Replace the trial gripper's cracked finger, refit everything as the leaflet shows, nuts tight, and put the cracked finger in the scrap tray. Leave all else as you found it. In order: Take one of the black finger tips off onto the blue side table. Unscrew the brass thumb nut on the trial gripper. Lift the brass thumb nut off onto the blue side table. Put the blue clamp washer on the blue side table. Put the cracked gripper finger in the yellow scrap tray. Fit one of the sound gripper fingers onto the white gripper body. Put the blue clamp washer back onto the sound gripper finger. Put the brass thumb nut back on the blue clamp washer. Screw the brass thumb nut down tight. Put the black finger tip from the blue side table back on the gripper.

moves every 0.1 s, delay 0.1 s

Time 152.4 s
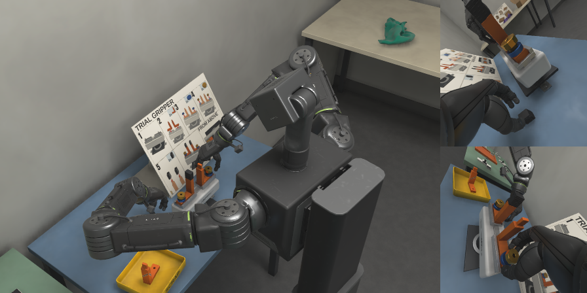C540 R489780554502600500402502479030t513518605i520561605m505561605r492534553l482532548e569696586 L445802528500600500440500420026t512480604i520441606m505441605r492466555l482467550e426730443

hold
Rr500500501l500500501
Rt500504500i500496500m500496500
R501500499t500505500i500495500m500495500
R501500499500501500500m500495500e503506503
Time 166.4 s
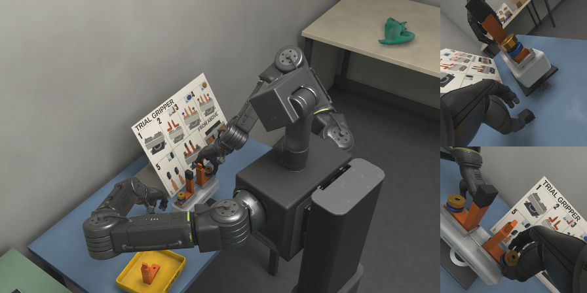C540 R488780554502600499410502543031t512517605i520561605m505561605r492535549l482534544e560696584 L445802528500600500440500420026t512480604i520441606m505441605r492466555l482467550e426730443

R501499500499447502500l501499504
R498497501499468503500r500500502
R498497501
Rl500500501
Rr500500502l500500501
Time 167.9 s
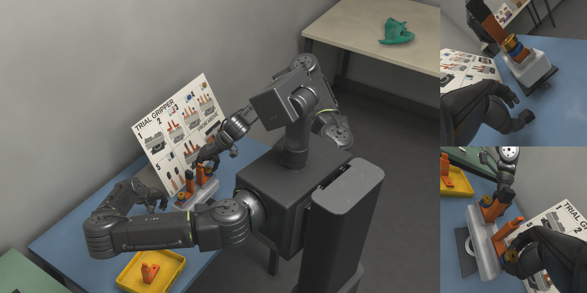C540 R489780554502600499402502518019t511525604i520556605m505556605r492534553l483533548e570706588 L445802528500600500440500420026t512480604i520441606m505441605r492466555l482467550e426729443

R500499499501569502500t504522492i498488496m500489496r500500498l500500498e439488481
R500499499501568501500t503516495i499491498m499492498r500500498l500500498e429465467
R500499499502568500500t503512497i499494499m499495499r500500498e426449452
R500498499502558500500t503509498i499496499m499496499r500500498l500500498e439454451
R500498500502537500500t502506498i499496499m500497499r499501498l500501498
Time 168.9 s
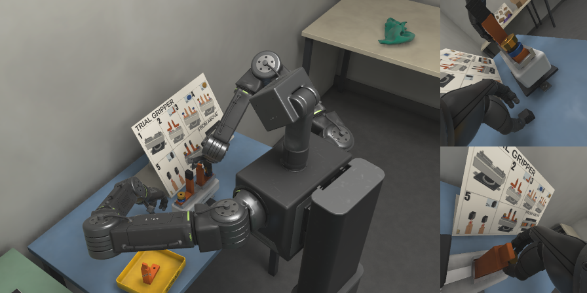C540 R488780554500600500487500599021t512522604i520556605m505556605r491535549l482534544e537693572 L445802528500600500440500420026t512480604i520441606m505441605r492466555l482467550e426729443

Rt503517495i499492498m500493497r500500499
R501499500500498500500t501506499i500497499m500498499e498495495
R501500500500494500500t500499500i500501500m500501500r499500500e499488493
R501499500500476500500t500498500i500502500m500502500r500500501e508483496
R501499500500456500500t500498500i500503500m500503500
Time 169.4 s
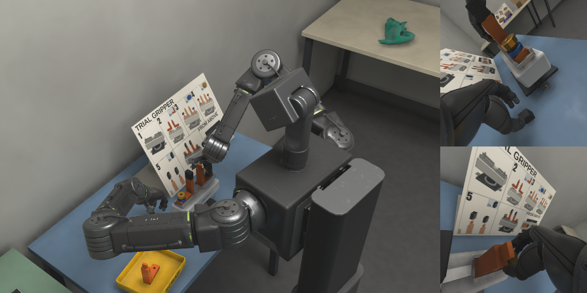C540 R488780554500600500482500598022t511521604i520556605m505556605r491535548l482534544e537691571 L445802528500600500440500420026t512480604i520441606m505441605r492466555l482467550e426730443

R502499500500440500500t500497500i500503500m500503500e545505530
R503500499500434500500t500497500m500503500e561527544
R503500500500433500500e570542546
R502500501500433501500t501498500i500501500r500500502l500499502e566539535
R502500501499435501500t501499500l501498503e554525522
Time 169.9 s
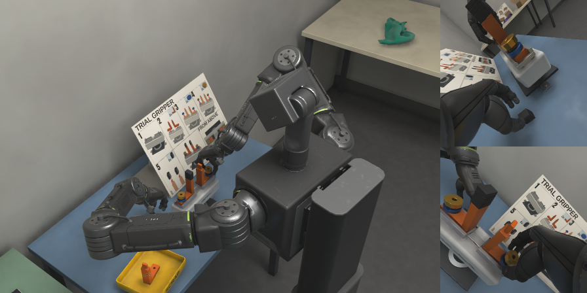C540 R488780554502600500411502546029t511518604i520560605m505560605r492535549l482534544e556694582 L445802528500600500440500420026t512480604i520441606m505441605r492466555l482467550e426730443

R502500500499437501500t501500500i500501500e528499506
R500498500499453502500r500500502l501499502
R498497501499475503500
Rr500500502l500500501
Rl500500501
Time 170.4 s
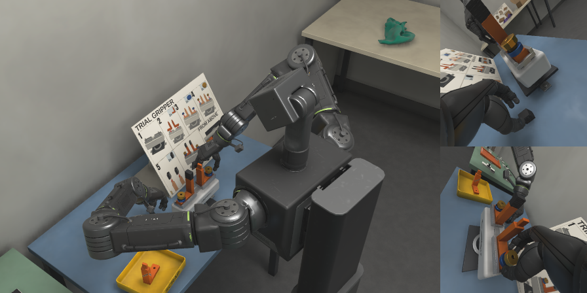C540 R488780554500600500403501477030t512518604i520561605m505561605r492535552l483532548e568696585 L445802528500600500440500420026t512480604i520441606m505441605r492466555l482467550e426729443

R501499500r500500502
Rl500500501
Rt500501500i500499500r500499502l500501501
Rt500505500i500495500m501496500
Re502505502
Rm500496500
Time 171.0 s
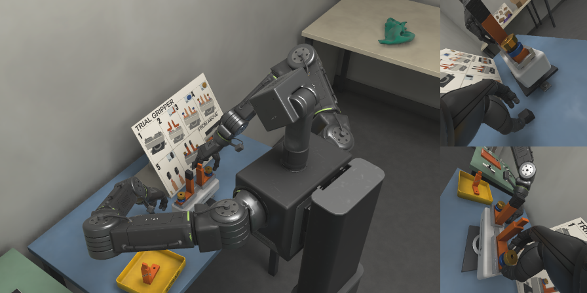C540 R488780554500600500403500476028t512519604i520559605m505560605r492534555l482533550e568695585 L445802528500600500440500420026t512480604i520441606m505441605r492466555l482467550e426729443

R501500499500502500500t501509498i499497499m500498499r500500499e504511504
R502501498500517499500t503523492i498490497m499491497r500500498l500500498e509529509
R502501498500540499500t503524491i498489496m499490496r500500497
R501499500500558500500t504526490i498488496m499489495l501500498
R500499500501567502500t505527489i498486495m500486494r500500498l501501498e471523499
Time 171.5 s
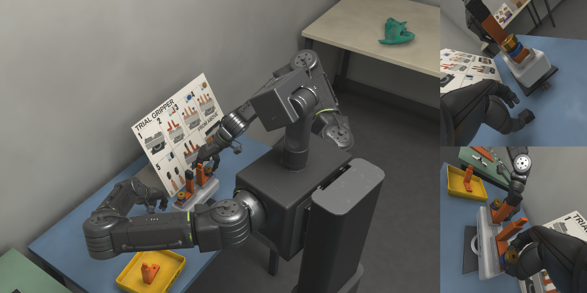C540 R489781554502600500400502495019t511524603i520555605m505557604r492534554l482533548e571704588 L445802528500600500440500420026t512480604i520441606m505441605r492466555l482467550e426730443

R500499500501569502500t505528488i498484495r500500498e452504490
R499499499501569501500r500500498l500500498e435479477
R500499499501568500500t503525489i498487496m500489496r500500498l500500498e426457461
R500499500502567500500t503520492i498491497m500492497r500500498e427447449
R501498500503552500500t504514495i498494498m500495498r500500498l500500498e446459455
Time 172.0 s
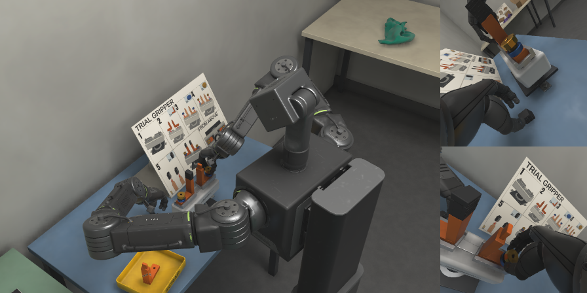C540 R488781554500600497444502583018t511525604i521555605m505556604r492534551l482534545e551703583 L445802528500600500440500420026t512480604i520441606m505441605r492466555l482467550e426730443

R501498500503530500500t504508498i498496499m500497499r500500498
Rt504507499r500501498l500501499
Rt504510497i499494498m500494498l500501499
Rt503513496i499493498
Rt502515496i499493498m500494498r499501499
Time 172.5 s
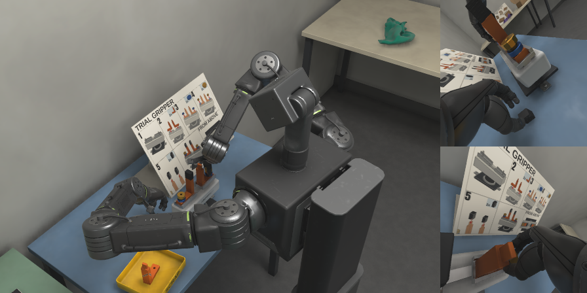C540 R488780554500600500487500599020t512523604i520555605m505556604r492535548l482534543e537692572 L445802528500600500440500420026t512480604i520441606m505441605r492466555l482467550e426729443

Rt503518494i498491497m500492497
R501498501t503521492i498489496m500491496
Rt503516495i498492498m500493498r500501500l500501500
Rt503517494m500493497
Rt503520493i499491497m500492497
Ri499490497
Rt503521493i499488497m500490497
Rt502520494i498489497m500491497
Rt501513496i499493498m500494498
R501499500500498500500t500503499i499499499m500499499e500494497
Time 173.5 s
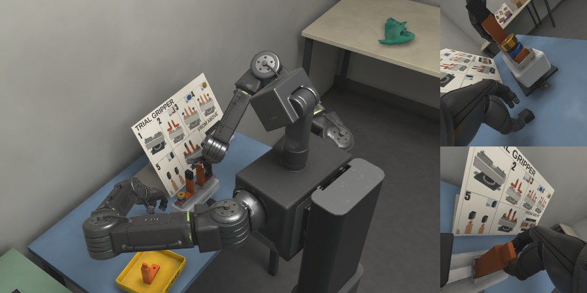C540 R488780554500600500487500599019t512523604i521554605m505555605r492536547l482536543e537692572 L445802528500600501440500420026t512480604i520441606m505441605r492466555l482467550e426729443

R501499500500490500500t500500499i500501500m500501500e502487495
R501499500500469500500t500499500i500502500m500502500e514482501
R502499500499450500500t500499500i500503500m500503500e532490516
R503499500499438500500t500499500i500503500m500503500e552509535
R503499500499434500500t500499500i500503500e566531546
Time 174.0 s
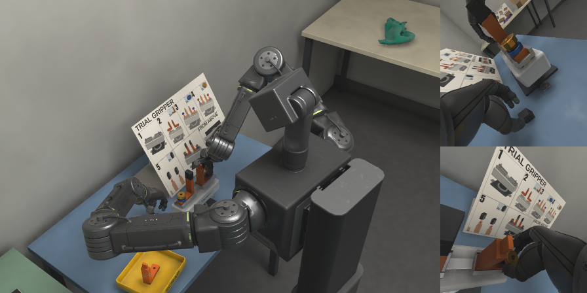C540 R488780554501600500458500591024t512520604i520556605m505557605r492536547l482536543e541688572 L445802528500600501440500420026t512480604i520441606m505441605r492466555l482467550e426730443

R503500501500433501500t500498500r500500501l500500501e570541543
R502500501500433501500i500502500m500501500l500498502e563536531
R502500500500434501500r500498505l501497503e546520517
R501499500499440501500t500499500r500499503l500499503
R500498500499459503500m501501500r500498504l500500502
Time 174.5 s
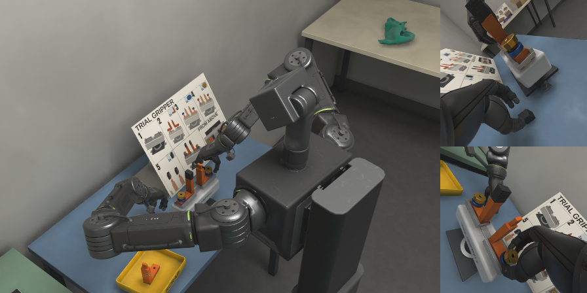C540 R489781554503600500401503512029t512518604i520560605m505560605r492535549l482534545e567700586 L445802528500600500440500420026t512480604i520441606m505441605r492466555l482467550e426730443

R498497501r500499503l500500501
Rl500500501
Ri500501500r500500502l500500501
R501499500l500500501
Rr500500502l500500501
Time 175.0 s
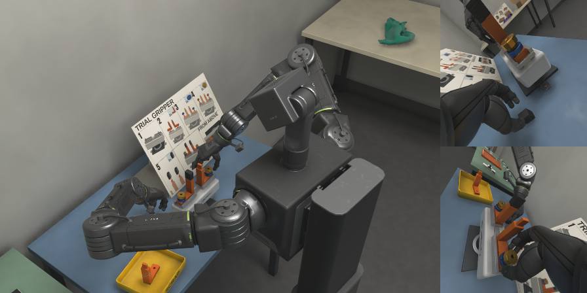C540 R488780554500600500403500476030t512518604i520561605m506561605r492533554l481533547e568695585 L445802528500600500440500420026t512480604i520441606m505441605r492466555l482467550e426729443

Rr500500501l501499502
Rt500502500i500498500m500498500
Rt500504500i500496500m500496500e501503501
Ri500496500l500500501
R501500499500501500500t500501500i500498500m500499500e503509503
R501500498500505500500t501513497i499494499m499494498r500500499l500501500e506517506
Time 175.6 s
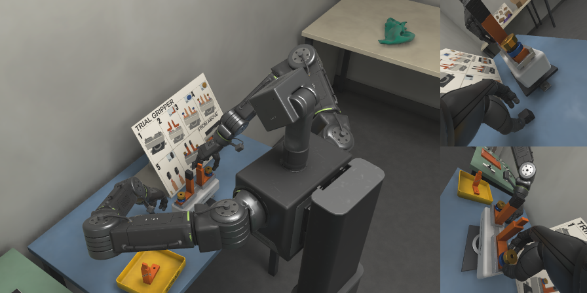C540 R488780554500600500403500476024t512521604i520558605m506558605r492533555l482533550e569696586 L445802528500600500440500420026t512480604i520441606m505441605r492466555l482467550e426730443

R502501498500524499500t504533485i497483494m499484493r500500498l500500498e509534510
R502500499500546499500t508547469i496474489m499476487r500500497l501500498
R501499500500562501500t510545469i497475488l501500498
R500498500501568502500t510542473i496475489m499477488r500500498l501500498e464518496
R499498499501568502500t509537479i496479492m501481491r500500498e444495485
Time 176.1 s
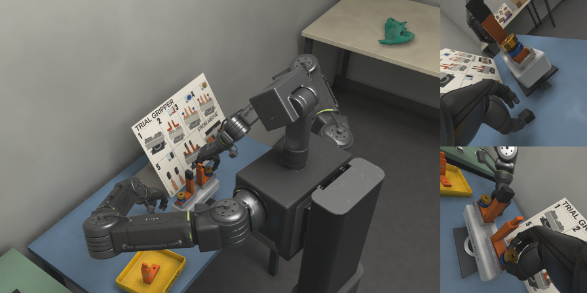C540 R489780554502600499402502520016t510526603i521556605m504555604r492533553l482533548e570708589 L445802528500600500440500420026t512480604i520441606m505441605r492466555l482467550e426729443

R499499498501568501500t508530485i497483494m501488495r500500498l500500498e431471473
R499499497501568500500t508524490i495488496m499491497r500500498l500500498e425451457
R499498497502564499500t510516495i496492498m497494498r500500498e430449448
R499498499503545499500t511510498i497495499m499497500r500500498l500501498e452464459
R499498500502523500500t510507499i498496499m500499500r500501498
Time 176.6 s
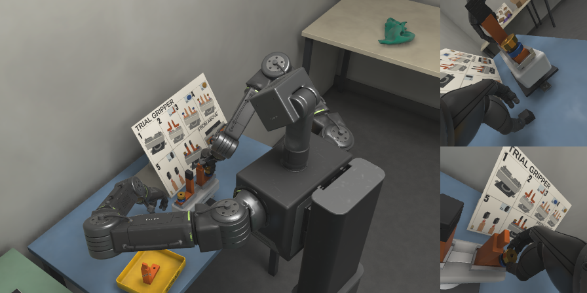C540 R489780554500600498467502594016t508525603i521555605m505554604r492533550l482533545e543696577 L445802528500600500440500420026t512480604i520441606m505441605r492466555l482467550e426730443

Rt508505499i498497499m501500500
Rt506504499i499497499m500501500l500501499
Rt504503499i500498499m500501500r499502500l500501500
Rt502503500i500499500r500501501l500500501
R500499499500499500500t501502500r500500501l500499501e499496497
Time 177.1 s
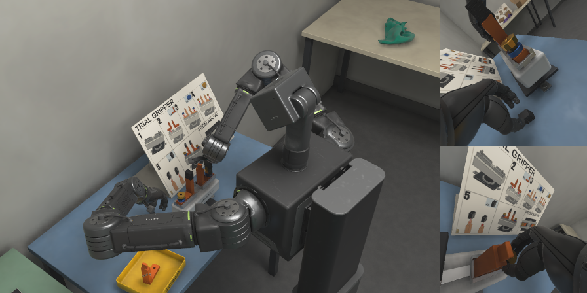C540 R489780554500600500487500599021t512522604i519556605m505555605r492534548l482535543e537692572 L445802528500600500440500420026t512480604i520441606m505441605r492466555l482467550e426729443

R500500500500493500500t500501500i500501500r500499500l500499500e500489494
R501500500500474500500t500499500i500501500m500501500r500499499e510483498
R501500500500453500500t500498500i500502500m500502500
R502499500500439500500t500498500i500503500m500502500e547506531
R502499499499434500500t500497500i500503500m500503500e563528545
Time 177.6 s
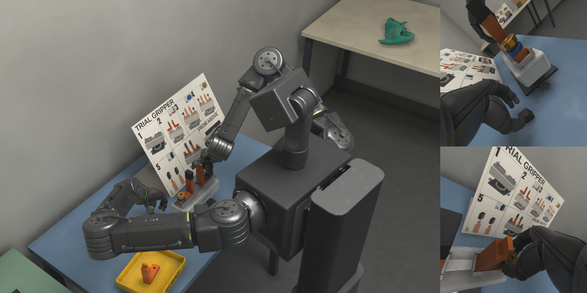C540 R488780554500600500461500592024t512520605i519558605m505557605r492534548l482534544e540688572 L445802528500600501440500420026t512480604i520441606m505441605r492466555l482467550e426730443

R503500500499433500500r500500501l500500501e570543545
R502500502500434501500m500502500l500500502e564537533
R503500502500435501500r500501504e552523520
R502499500499438502500m500501500r500500504
R500498500498455502500l501498503
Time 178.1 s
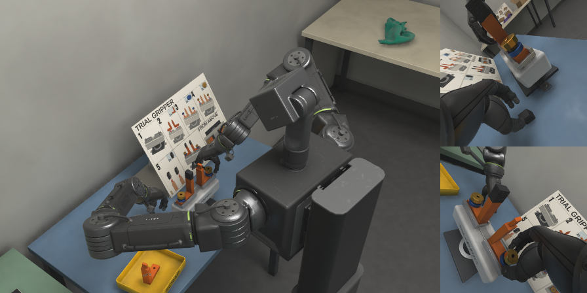C540 R489781554503600501401503516030t512517605i519560605m505560605r492534550l481534545e566699586 L445802528500600500440500420026t512480604i520441606m505441605r492466555l482467550e426730443

R498497501499477503500
R498497501r500500502l501499502
Rl500500501
Rr500500502
Rt500502500i500499500m500499500l500501502
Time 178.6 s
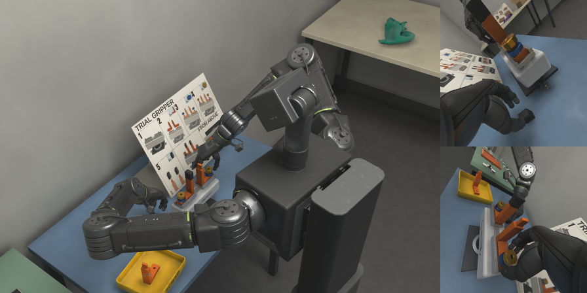C540 R488780554500600500403500476031t512517605i519561605m505561605r492534554l482532548e568694585 L445802528500600500440500420026t512480604i520441606m505441605r492466555l482467550e426730443

Rt500505500i500496500m500496500e501505502
Rt500505500
Rt501503500i500499500m500499500e504510504
R501500499500503500500t502519494i499491498m500492497r500500499l500500499
R502501498500520499500t505536483i498483494m500484493r500500497l500500498e510532510
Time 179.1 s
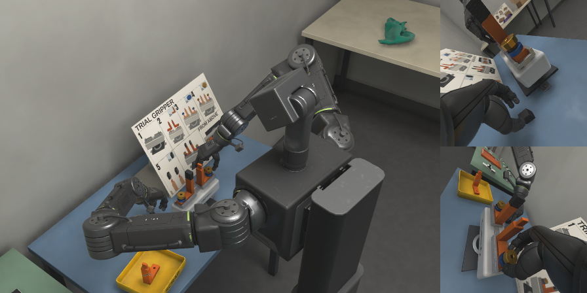C540 R488780554500600500403500476024t512521605i520558605m505558605r492534555l482533550e569696586 L445802528500600500440500420026t512480604i520441606m505441605r492466555l482467550e426729443

R501501499500542500500t504531486i498484495m500486494l501500498
R501499500500559501500t504530486m500486494l501500498
R500499500501567502500i498484494r500500498l501500498e470521499
R499499499501569501500t505528488i498485495m499487495r500500498e447500488
R499499499501569501500t504524490i498487496m499489496r500500498l500500498e433476476
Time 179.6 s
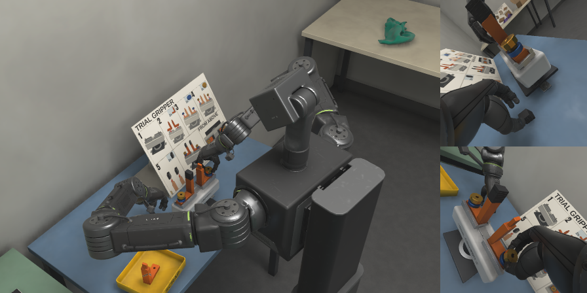C540 R489780554502600499407502536018t512525604i520556605m505556604r492534552l483533547e567709588 L445802528500600500440500420026t512480604i520441606m505441605r492466555l482467550e426729443

R500499500501568500500t504519493i499491497m500492497r500500498l500500498e426457460
R500499500502566500500t503512496i499494498m501495498r500500498e429447449
R500498501503550500500t503508498i499497499m500498499r500500498l500500498e449459456
R501498501503528500500t503506499i499498500m500498500l500501498
Rt504511497i499496499m500496499r499501499l500501499
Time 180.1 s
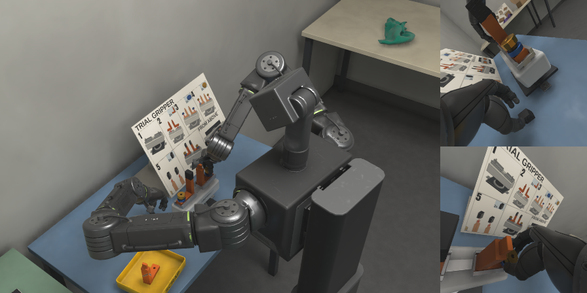C540 R488780554500600499478501598020t512524604i520556605m505556604r492534549l482533545e539694574 L445802528500600500440500420026t512480604i520441606m505441605r492466555l482467550e426730443

Rt504519494i499492498m500492498
R501499501t504523492i498489497m500490496l500501500
R501499500500500500500t503520493i499491497m500493497
R501499500500498500500t501508498i499497499m500498499e500496498
R501499500500495500500t500499500i500501500m500501500l500499500e500491496
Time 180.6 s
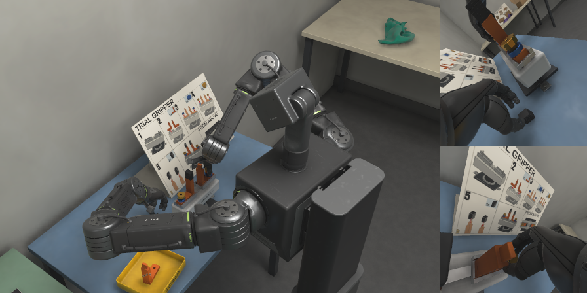C540 R489780554500600500487500599019t513523604i520555605m505555604r491534548l482535544e537692571 L445802528500600501440500420026t512480604i520441606m505441605r492466555l482467550e426730443

R501499501500478500500t500498500i500502500m500502500e508483498
R501500501500458500500t500498500i500502500m500502500
R501500500499442500500t500498500i500503500m500503500e543501527
R503500499499435500500t500498500e561524543
R503499500499433500500e571539546
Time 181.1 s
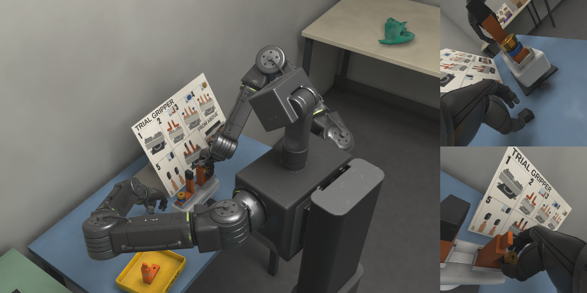C540 R488780554501600500448501585026t513520604i520558605m505558604r491534548l482534544e543688574 L445802528500600501440500420026t512480604i520441606m505441605r492466555l482467550e426729443

R503499501500433501500t500498500i500501500r500499503l500500502e570542538
R502500501500434501500m500501500e555529523
R502500500499436501500i500501500
R500498500499451502500r500501504l501499504e508482496
R498496501499472503500r500500504
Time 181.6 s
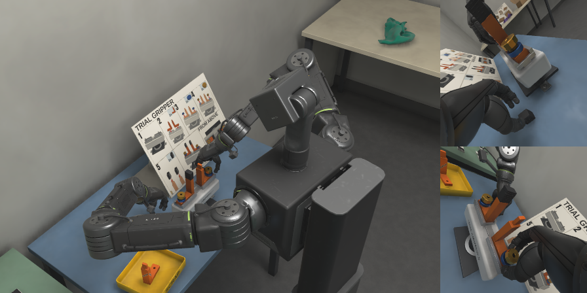C540 R489781554503600500400503500030t513518604i520560605m505561605r491533551l481534545e568700587 L445802528500600500440500420026t512480604i520441606m505441605r492466555l482467550e426730443

Rr500501503
Rr500500502
R501500500l500500501
hold
Rt500504500i500496500m500496500
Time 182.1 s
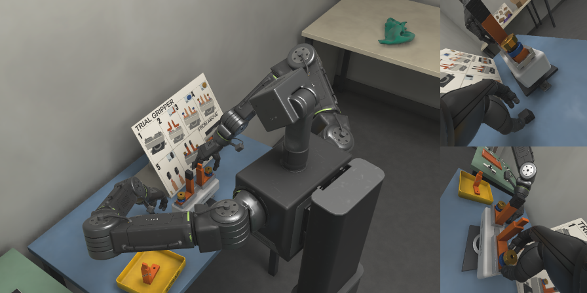C540 R488780554500600500403500476030t513518604i520561605m505561605r491534555l482532550e568695585 L445802528500600500440500420026t512480604i520441606m505441605r492466555l482467550e426730443

R501500499500501500500e502506503
Rt500504500e504509504
R501499499500502501500t500506499i500498500m500498500
R502501498500515500500t502526491i498488497m500489496r500500498l500501499e510527509
R502500499500537499500t506542476i497478491m499480490l501500498
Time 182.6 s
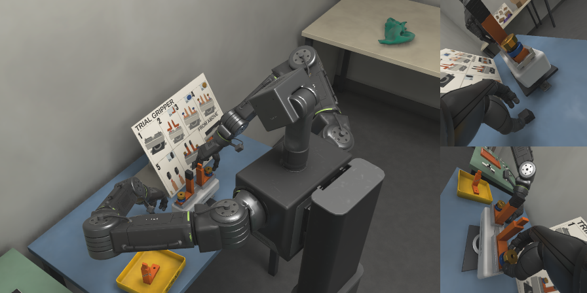C540 R488780554500600500402500478022t513522604i520557605m505556605r491534555l482532550e569697586 L445802528500600500440500420026t512480604i520441606m505441605r492466555l482467550e426730443

R501500500500557500500t509547468i497474488m499477487r500500497
R500499500501566501500t509541474i498476490m500479489l501500498e473525500
R499498500501569502500t506537478i498477491m502481491r500500498l501500498e452507490
R499499499501568501500t504532484i501480493m500485494r500500498e437483479
R499499498501568501500t501526489i503485495m499489496r500500498l500500498e427460464
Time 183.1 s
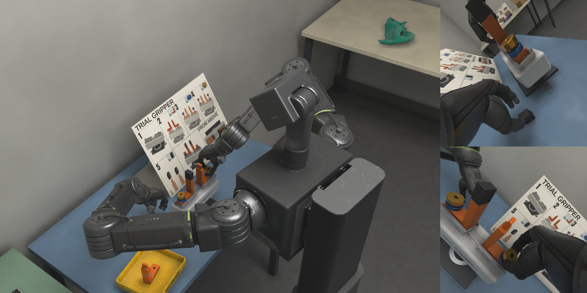C540 R489781555501600498420502560018t514525604i517556605m507554604r492534552l483533547e564709588 L445802528500600500440500420026t512480604i520441606m505441605r492466555l482467550e426729443

R499499498502568500500t501519493i501490497m498493497r500500498l500500498e425447449
R499498499503554500500t502513496i500493498m499495498r500500498e442455452
R500498500503532500500t503510498i500495499m499496499r500501498l500501498
Rt505507499i499497500m499497500r500501498
Rt506505500i499498500m500498500
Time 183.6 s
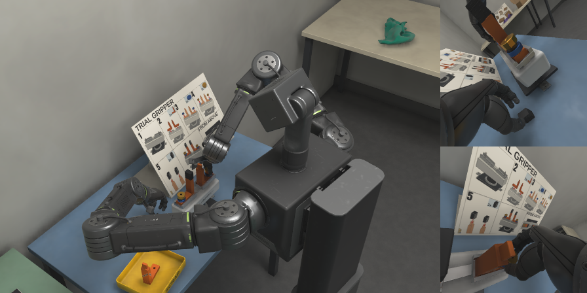C540 R488780554500600500486500599020t509523604i520556605m505556605r492534549l482533544e538693572 L445802528500600501440500420026t512480604i520441606m505441605r492466555l482467550e426730443

Rt505504499r500501500l500501500
Rt504504499i500499499m500499499l500500501
R500500500500499500500t501502500i500499500m500499500e499497498
R500500500500497500500t499500500i500500501m499500500r500499500l500499500e499494496
R500499500500482500500t499500500i500501500m500501500l500500499e505485496
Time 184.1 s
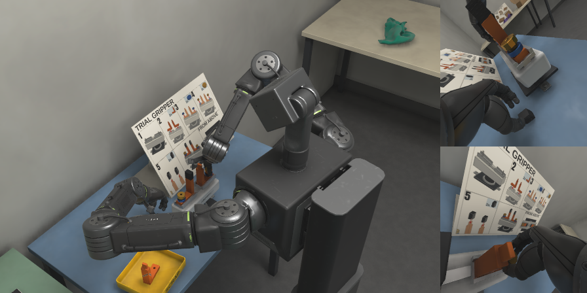C540 R489780554500600500486500599022t512521605i520556605m505556605r492535549l482534544e537692571 L445802528500600500440500420026t512480604i520441606m505441605r492466555l482467550e426730443

R501499500500461500500t500499500i500502500m500502500
R502500500499444500500t500498500i500503500m500503500e539497524
R503500499499436500500t500497500i500504500m500504500e557519540
R503500500499433500500t500497500e568537545
R503499501500433501500t501498500r500500502l500500502e572542540
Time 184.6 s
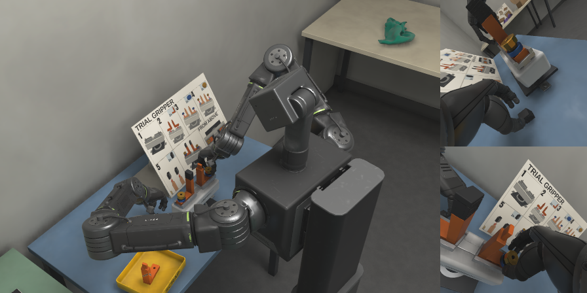C540 R488780554501600499427501568029t511518605i520560606m505559605r492534548l482534543e548690577 L445802528500600501440500420026t512480604i520441606m505441605r492466555l482467550e426729443

R502499501500434501500r500501504l500499503e559532526
R502500500499436501500t501500500r500500504e535508510
R500499500499447502500l501499504
R498497501499468503500r500500502
Rr500500502l501500503
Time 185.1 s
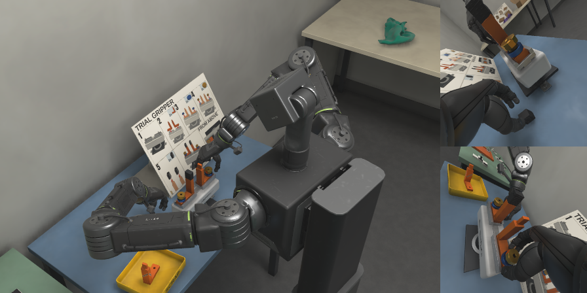C540 R489781554502600500402502482031t512517605i520561605m505561605r492534553l482533548e569698586 L445802528500600500440500420026t512480604i520441606m505441605r492466555l482467550e426730443

hold
Rr500500502l500500501
hold
Rt501506500i500495500m501495500
Re502504502
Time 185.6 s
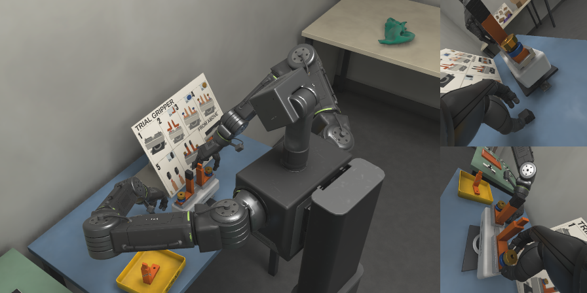C540 R488780554500600500403500476031t512517605i520561605m505561605r492534555l482533550e568695585 L445802528500600500440500420026t512480604i520441606m505441605r492466555l482467550e426730443

R501500499500501500500t500506500i500495500m500495500
Rt501514496i499494498m499494498r500500499e504510504
R502501498500511500500t504534485i498484494m499485493r500500498l500501498e509524508
R502501499500533499500t507544473i497477490m499479488l501500498
R501500500500553500500t506540477i498480492m500481490r500500498l501500498
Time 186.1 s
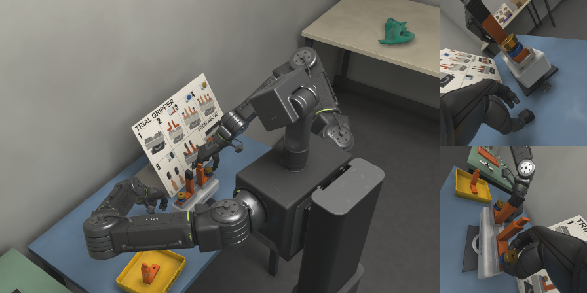C540 R489781554501600500401501484018t512524604i520555605m505555605r492534554l482533549e570699587 L445802528500600500440500420026t512480604i520441606m505441605r492466555l482467550e426729443

R500499500501565501500t507537480r500500498l501500498e478528502
R500498499501569502500t506533483i497482493m498483492r500500498l500500498e457512493
R500499498501569501500t507527488i495487495m494485494r500500498l500500498e438488481
R500499499501568501500t509519493i495492497m495489496r500500498l500500498e429464467
R500499500502568500500t508513496i497494499m498492498r500500498e426448452
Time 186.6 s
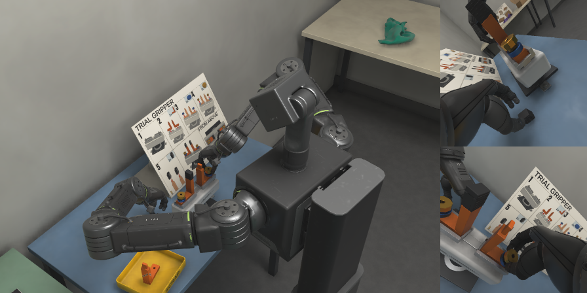C540 R489781554501600498431502573018t509525604i521554605m506556605r492534551l483533546e559708586 L445802528500600500440500420026t512480604i520441606m505441605r492466555l482467550e426730443

R501498501502558500500t507510497i498495499m499495499r499500498l500500498e440453451
R501498500502537500500t505509498i499496499r499500498l500501498
Rt503509498i499495499r500501498
R501499501t503514496i498493498m500493498
Rt503521493i498489497m500490496r500501499l500501500
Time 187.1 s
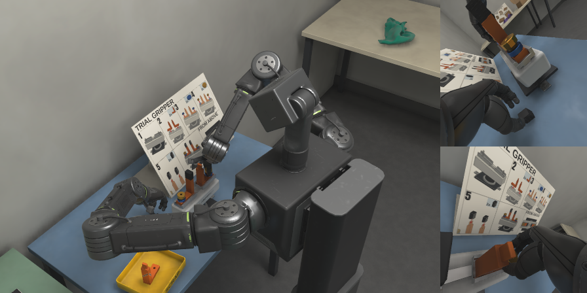C540 R488780554500600499487501599020t514523604i520556605m505556605r492534548l482534543e537693572 L445802528500600500440500420026t512480604i520441606m505441605r492466555l482467550e426730443

Rt503525490i498488496m500489495r500501499
R501499500501499500500t501514496i499493498m500494498e498497497
R501499500500497500500t500501500i500499500m500500501r500499500l500499500e499493496
R501499500500486500500t500499500i500501500m500502500e503486495
R501499500500466500500t500498500i500502500m500502500
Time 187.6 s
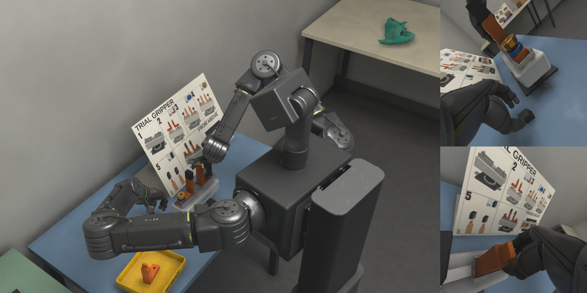C540 R488780554500600500485500599021t514522605i520555605m504555605r492535547l482534543e537692571 L445802528500600501440500420026t512480604i520441606m505441605r492466555l482467550e426730443

R501500500500447500500t500498500i500503500m500502500e534494519
R502500500500437500500t500498500i500503500m500503500e554514538
R503499500499433500500t500497500i500503500m500503500e567533545
R503499501500433500500t499497500r500500501l501500501e571543542
R502499501500433501500t499498500i500502500m501502500r500500503l501500503e562534529
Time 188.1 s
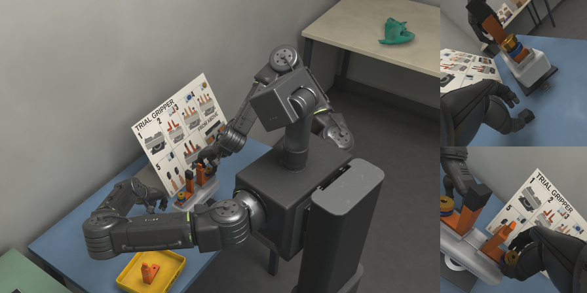C540 R488781554502600499417502555028t514519605i520559605m504559605r492534548l482534543e553693580 L445802528500600501440500420026t512480604i520441606m505441605r492466555l482467550e426729443

R502500501499435501500r500499503l500501504e541513513
R501499500499443502500t499500500r500500505l500499504
R499497501499464503500l500499503
R498497501499484503500l500499502
Rr500500502
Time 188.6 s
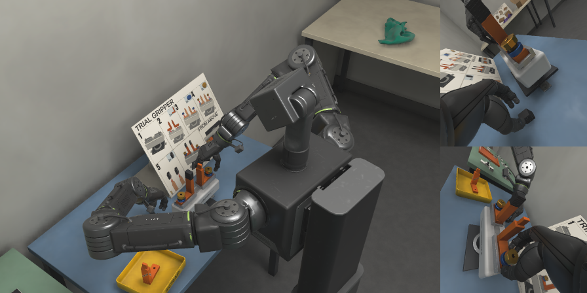C540 R489780554501600501403501477031t513517605i520561605m505561605r492534553l482533548e568696586 L445802528500600500440500420026t512480604i520441606m505441605r492466555l482467550e426730443

Rl500500501
hold
Rt500505500i500496500m500496500r500500501
Rt500506500i500495500m500495500
R501499499500501500500i500495500m500495500e502506502
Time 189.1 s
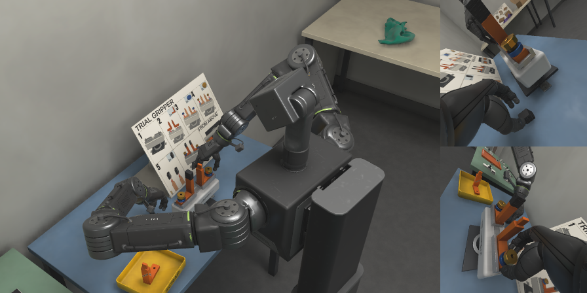C540 R489780554500600500403500476027t513519605i520559605m505559605r492534555l482533550e568695585 L445802528500600500440500420026t512480604i520441606m505441605r492466555l482467550e426730443

Rt500509498i500496499m500496499e504509504
R501500498500508500500t503527489i498487496m499488495r500500498l500500499e507521507
R502501498500528499500t506542475i497478491m499480489l501500498e508536510
R501500499500550500500t507543473i497477490m499480489r500500497
R500499500501564501500t508540476m499479489l501501498e481532503
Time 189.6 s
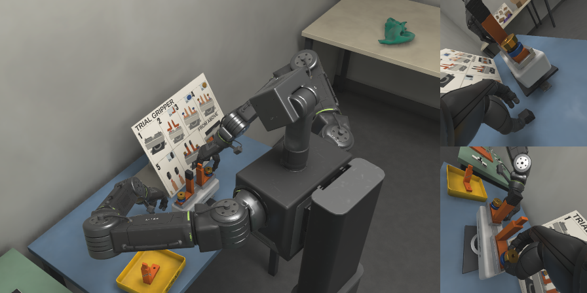C540 R489781554502600500400502495018t511526604i520556605m505555604r492534554l482533548e571702588 L445802528500600500440500420026t512480604i520441606m505441605r492466555l482467550e426729443

R500499499501568502500t508537480i497479492m498480491r500500498l501500498e460514494
R500499498501568501500t508531485i497483494m496483493r500500498l500500498e442491484
R500499499501568501500t509524490i497488496m495487495r500500498l500500498e430468470
R500499499501568500500t510517494i498492498m496491497r500500498l500500498e425451455
R500498500502562500500t510512497i498494499m498493498r500500498e435451450
